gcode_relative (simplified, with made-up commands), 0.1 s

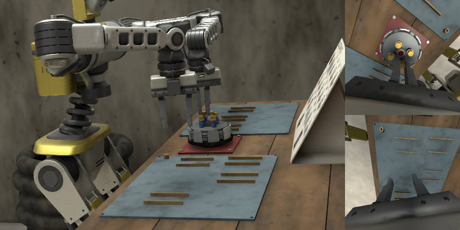R 371 -261 137, 0 0 -100, 95 30 0, 50. L 364 23 101, 0 0 -100, -94 -34 0, 12. Base. Camera 801 -1585 471, -31 93 -22, 95 29 -10

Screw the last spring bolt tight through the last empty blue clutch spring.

T2 G91 G1 X0.0 Y0.0 Z0.0 A0.1 B0.2 C0.2 S22.0
